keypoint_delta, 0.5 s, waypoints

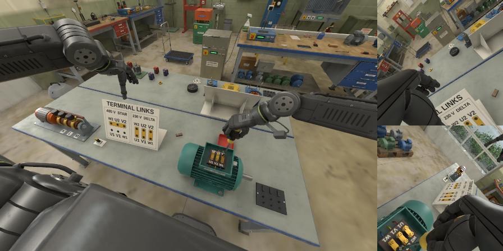R 173 402 282, 2 100 3, -98 1 21, 21, tips 12 21 104, 17 53 105, 3 56 105, -11 50 102, -23 52 92. L -220 273 412, 0 100 0, -12 0 -99, 81, tips 13 10 103, 18 -89 104, 3 -90 105, -11 -90 102, -24 -88 86. Base. Camera 801, 0 76 64, 100 0 0

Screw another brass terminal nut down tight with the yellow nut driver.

R495502504473501480531500510t501527490i499488495m502486495r500498499l500501500 L499501502 B500500500
